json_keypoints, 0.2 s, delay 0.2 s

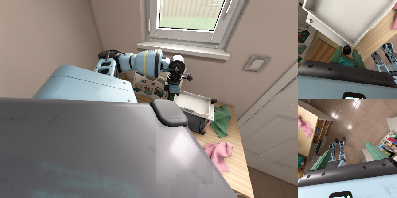R 350 -289 458, 1 1 -100, 0 -100 -1, 110. L 359 450 194, 0 0 -100, -33 -94 0, 33. Base. Head 72 42. Camera 106 80 584, 23 71 -67, 95 -31 0
{"right": {"points": [349.7, -289.3, 577.8, 350.4, -223.6, 458.2, 350.4, -353.6, 457.4]}, "left": {"points": [359.0, 450.1, 313.7, 350.5, 424.6, 193.7, 368.1, 475.1, 193.6]}, "base": [0.0, 0.0, 0.000], "head": [1.254, 0.729]}

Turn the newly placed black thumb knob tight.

{"right": {"points": [349.7, -289.3, 578.0, 350.3, -223.6, 458.3, 350.3, -353.6, 457.6]}, "left": {"points": [358.3, 450.1, 313.4, 360.8, 423.4, 193.4, 356.6, 476.6, 193.4]}, "base": [0.1, 0.0, 0.000]}
